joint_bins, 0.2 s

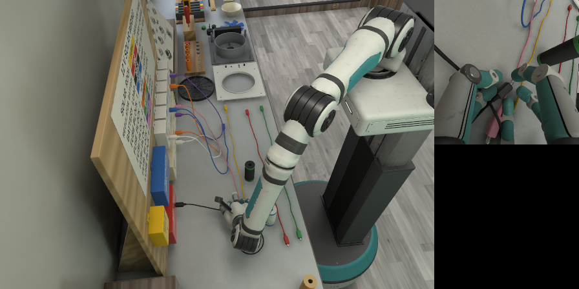R joints -42 91 61 141 -72 81, 496 188 31, 1 -79 -62, -98 12 -18, 33, tips 0 -23 147, 24 -8 147, 14 18 147, -15 24 146, -20 -9 147. Torso joints 922. Base. Camera 561 767 1059, -1 -65 -76, -100 8 -5

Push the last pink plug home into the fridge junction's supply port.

128 129 127 128 128 128 47 128 131 128 125 129 128 126 125 128 128 128 128 130 129 128 128 128 128 128
